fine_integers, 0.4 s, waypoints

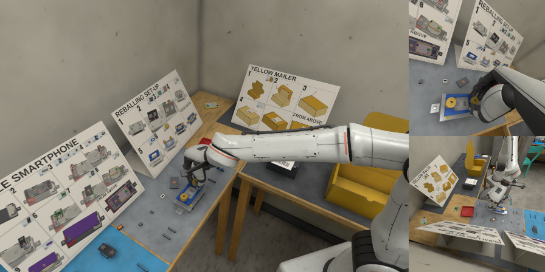R 471 394 65, 1 1 -100, 99 17 1, 18, tips 22 46 176, 35 85 178, 9 87 178, -14 61 80, -31 59 73. Camera -94 544 752, 74 -23 -63, -28 -96 2
47098,39387,6488,20210,24044,126,1846,2184,4643,17613,3455,8530,17804,872,8708,17756,-1413,6080,7967,-3109,5906,7256

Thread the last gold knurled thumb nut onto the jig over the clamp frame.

47078,39308,6315,20242,24019,68,2490,2185,4354,17617,3474,8845,17825,871,9046,17759,-1433,6120,7937,-3051,5902,7257
